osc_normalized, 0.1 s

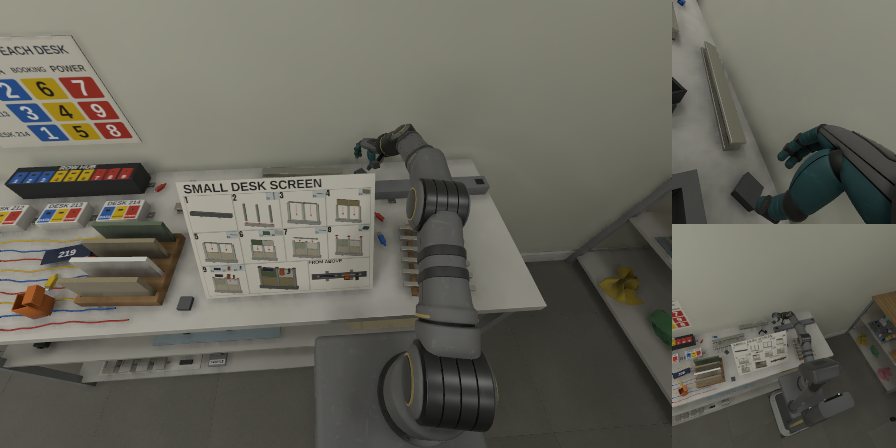R 720 21 67, 16 10 -98, 84 51 19, 45, tips 13 11 104, 18 68 105, 3 68 105. Base. Camera 14 154 693, 59 -4 -81, -6 -100 0

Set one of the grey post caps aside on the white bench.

[0.005, 0.006, -0.060, -0.001, -0.007, 0.000, -0.11, 0.000, 0.000, 0.000, 0.000, 0.000, 0.000, 0.000, 0.000, 0.000, 0.000, 0.000, 0.000]
